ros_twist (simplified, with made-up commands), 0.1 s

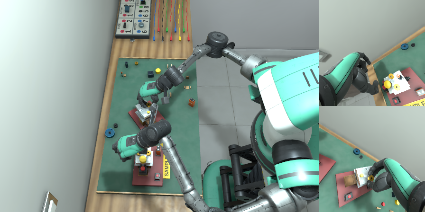R 553 -180 146, -1 0 -100, 99 -15 0, 16, tips 14 31 124, 24 62 125, 5 62 125, -10 43 56, -22 42 51. L 606 80 213, 0 0 -100, -100 0 0, 38, tips 15 -10 114, 15 -83 115, 6 -43 74, -10 -41 66, -22 -39 60. Base. Camera 488 522 1157, 2 -57 -82, -100 -2 0

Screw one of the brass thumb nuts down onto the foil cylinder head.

right_twist: {linear: {x: -0.003, y: 0.002, z: -0.004}, angular: {x: -0.02, y: 0.02, z: 2.04}}
right_gripper: {position: 0.016}
right_thumb: {thumb_x: 0.000, thumb_y: 0.000, thumb_z: 0.000}
right_index: {index_x: 0.000, index_y: 0.000, index_z: 0.000}
right_middle: {middle_x: 0.000, middle_y: 0.000, middle_z: 0.000}
right_ring: {ring_x: 0.000, ring_y: 0.000, ring_z: 0.000}
right_little: {little_x: 0.000, little_y: 0.000, little_z: 0.000}
left_twist: {linear: {x: 0.000, y: 0.000, z: 0.000}, angular: {x: 0.00, y: 0.00, z: 0.00}}
left_gripper: {position: 0.038}
left_thumb: {thumb_x: 0.000, thumb_y: 0.000, thumb_z: 0.000}
left_index: {index_x: 0.000, index_y: 0.000, index_z: 0.000}
left_middle: {middle_x: 0.000, middle_y: 0.000, middle_z: 0.000}
left_ring: {ring_x: 0.000, ring_y: 0.000, ring_z: 0.000}
left_little: {little_x: 0.000, little_y: 0.000, little_z: 0.000}
cmd_vel: {linear: {x: 0.000, y: 0.000}, angular: {z: 0.00}}
